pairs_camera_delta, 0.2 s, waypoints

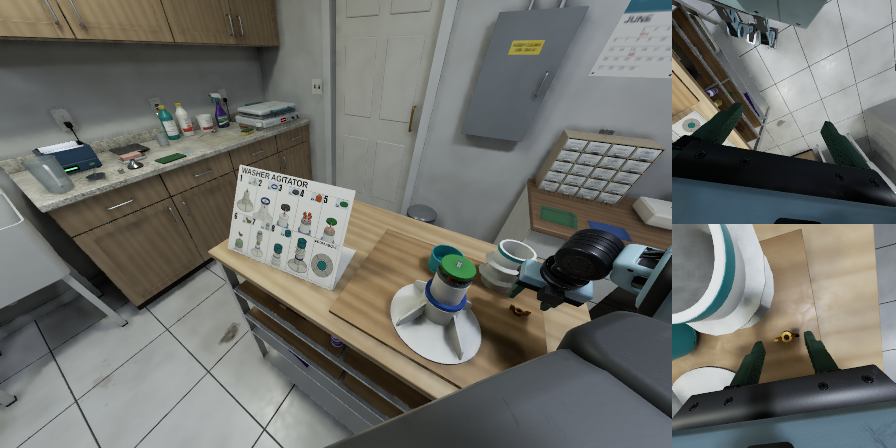R 480 186 557, 14 64 76, 84 32 -43, 55. L -331 101 95, 0 80 60, -95 18 -23, 110. Base. Head -17 37. Camera 563, 0 -80 -60

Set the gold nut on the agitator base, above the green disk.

R: position x=+0 y=+20 z=+15 | L: position x=+0 y=+0 z=-1 rotation rx=+0.0 ry=-0.1 rz=+0.2 | base forward=+0 left=+0 turn_left=+0.0
